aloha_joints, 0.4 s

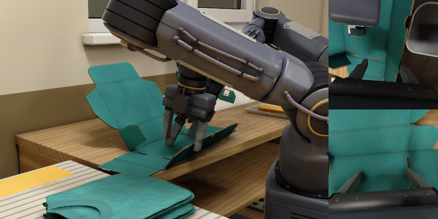R joints 12 63 58 115 -105 72 97, 464 -12 18, 48 2 -88, 4 -100 0, 110. L joints 35 51 74 125 -78 76 -7, 380 121 52, 18 1 -98, -98 -4 -18, 75. Torso joints 441. Base. Camera -134 952 326, 55 -81 -20, -83 -56 1
[0.611, 0.896, 1.299, 2.173, -1.353, 1.335, -0.126, 0.68, 0.211, 1.104, 1.005, 2.005, -1.833, 1.264, 1.690, 1.00, 0.441, 0.000, 0.000, 0.000]

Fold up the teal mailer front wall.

[0.572, 0.941, 1.276, 1.958, -1.223, 1.429, -0.310, 0.68, 0.222, 1.121, 0.989, 2.001, -1.847, 1.246, 1.679, 1.00, 0.440, 0.000, 0.000, 0.000]
